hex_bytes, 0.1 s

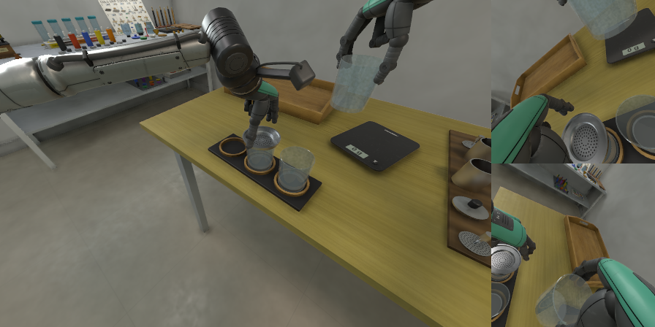R 210 112 366, 0 100 0, -35 0 94, 67, tips 15 8 125, 24 90 125, 6 90 125, -10 43 56, -22 42 51. L 37 250 377, -2 100 4, -49 3 -87, 96, tips 15 12 123, 23 -105 125, 6 -107 125, -10 -41 66, -22 -39 60. Base. Head 0 24. Camera 523, 0 69 72, 100 0 0

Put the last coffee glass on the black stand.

8DC8B684080080080074780080080080080080080080080080080080080080080077684F7807FE7FF7E6000800800800800800800800800800800800800800800800800800800800800
